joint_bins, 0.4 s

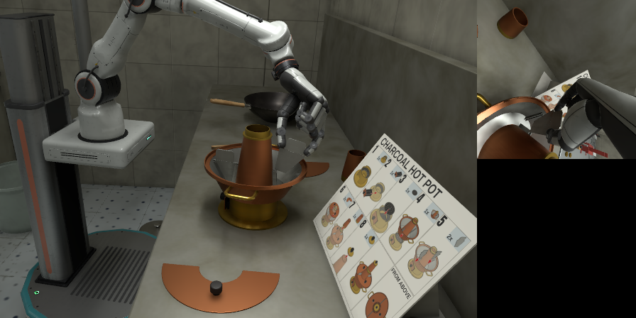R joints 11 29 80 -48 49 -11, 736 -249 210, -19 -53 -83, 98 -10 -16, 28, tips 18 33 176, 21 101 178, 9 63 91, -15 60 82, -31 59 74. Torso joints 475. Base. Camera 722 -1215 593, -13 90 -41, 99 16 4

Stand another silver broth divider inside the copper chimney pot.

132 128 137 126 112 138 27 131 128 128 128 128 128 128 128 128 128 128 128 128 128 128 128 128 128 128
